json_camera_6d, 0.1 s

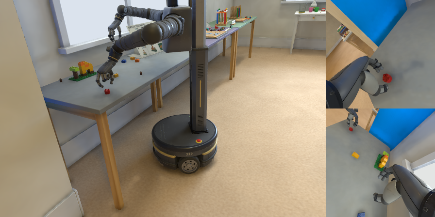R -354 -527 1781, 7 89 44, -65 38 -66, 46, tips 15 16 124, 23 77 126, 6 77 125, -10 40 66, -21 40 59. L -324 -143 1347, 7 89 45, 79 -32 52, 45, tips 15 -17 124, 24 -77 125, 6 -78 125, -10 -40 66, -22 -40 59. Base. Camera 1266, -6 -89 -44
{"right": {"position": [-0.354, -0.527, 1.781], "rotation": [0.757, 0.246, -0.606, -0.651, 0.376, -0.660], "gripper": 0.046, "thumb": [0.015, 0.016, 0.124], "index": [0.023, 0.077, 0.126], "middle": [0.006, 0.077, 0.125], "ring": [-0.010, 0.040, 0.066], "little": [-0.021, 0.040, 0.059]}, "left": {"position": [-0.324, -0.143, 1.347], "rotation": [-0.609, -0.318, 0.726, 0.790, -0.323, 0.521], "gripper": 0.045, "thumb": [0.015, -0.017, 0.124], "index": [0.024, -0.077, 0.125], "middle": [0.006, -0.078, 0.125], "ring": [-0.010, -0.040, 0.066], "little": [-0.022, -0.040, 0.059]}, "base": [0.000, 0.000, 0.000]}

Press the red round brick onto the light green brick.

{"right": {"position": [-0.354, -0.527, 1.782], "rotation": [0.757, 0.246, -0.606, -0.650, 0.376, -0.660], "gripper": 0.046, "thumb": [0.015, 0.016, 0.124], "index": [0.023, 0.077, 0.126], "middle": [0.006, 0.077, 0.125], "ring": [-0.010, 0.040, 0.066], "little": [-0.021, 0.040, 0.059]}, "left": {"position": [-0.325, -0.133, 1.348], "rotation": [-0.609, -0.314, 0.729, 0.791, -0.316, 0.525], "gripper": 0.045, "thumb": [0.015, -0.017, 0.124], "index": [0.024, -0.077, 0.125], "middle": [0.006, -0.078, 0.125], "ring": [-0.010, -0.040, 0.066], "little": [-0.021, -0.039, 0.059]}, "base": [0.000, 0.000, 0.000]}
